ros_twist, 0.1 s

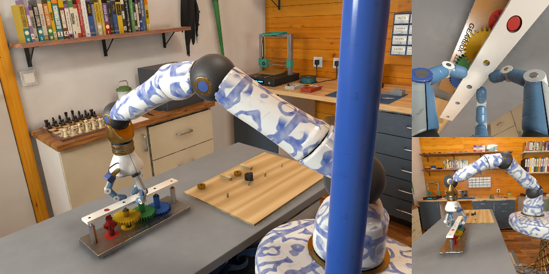R 522 324 82, 1 -3 -100, 95 30 0, 34, tips 0 -31 132, 18 13 130, -18 13 130. Base. Camera -392 524 573, 85 -41 -33, -46 -89 -7

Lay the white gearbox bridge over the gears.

twist: {linear: {x: -0.001, y: 0.000, z: -0.024}, angular: {x: 0.00, y: 0.00, z: 0.00}}
gripper: {position: 0.019}
thumb: {thumb_x: 0.000, thumb_y: 0.000, thumb_z: 0.000}
index: {index_x: 0.000, index_y: 0.000, index_z: 0.000}
middle: {middle_x: 0.000, middle_y: 0.000, middle_z: 0.000}
cmd_vel: {linear: {x: 0.000, y: 0.000}, angular: {z: 0.00}}
